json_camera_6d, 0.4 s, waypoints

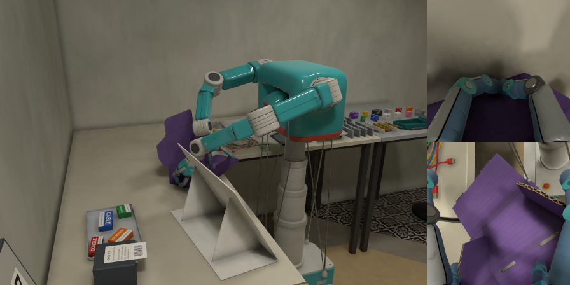R 21 57 1786, 33 57 75, -43 80 -42, 126, tips 0 -82 118, 82 0 117, 0 79 121, -81 0 118. L -143 169 1598, -43 72 54, -89 -24 -40, 15, tips 0 6 119, 6 0 119, 0 -22 119, -20 0 119. Base. Camera 1538, -1 -94 -34
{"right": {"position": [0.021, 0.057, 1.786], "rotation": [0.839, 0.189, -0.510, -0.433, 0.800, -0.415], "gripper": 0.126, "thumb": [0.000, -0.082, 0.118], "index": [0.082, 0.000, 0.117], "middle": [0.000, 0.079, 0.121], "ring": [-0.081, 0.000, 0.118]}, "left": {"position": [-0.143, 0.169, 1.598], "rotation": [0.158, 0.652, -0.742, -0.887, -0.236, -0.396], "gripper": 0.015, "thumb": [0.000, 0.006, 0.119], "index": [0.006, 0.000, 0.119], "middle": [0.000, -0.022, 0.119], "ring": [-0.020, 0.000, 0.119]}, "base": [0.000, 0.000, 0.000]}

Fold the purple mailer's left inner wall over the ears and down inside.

{"right": {"position": [0.021, 0.065, 1.791], "rotation": [0.838, 0.191, -0.510, -0.423, 0.819, -0.388], "gripper": 0.126, "thumb": [0.000, -0.082, 0.118], "index": [0.082, 0.000, 0.117], "middle": [0.000, 0.094, 0.103], "ring": [-0.082, 0.000, 0.118]}, "left": {"position": [-0.141, 0.180, 1.602], "rotation": [0.167, 0.657, -0.735, -0.885, -0.229, -0.406], "gripper": 0.016, "thumb": [0.000, 0.001, 0.116], "index": [-0.004, 0.000, 0.113], "middle": [0.000, -0.028, 0.120], "ring": [-0.014, 0.000, 0.117]}, "base": [0.000, 0.000, 0.000]}
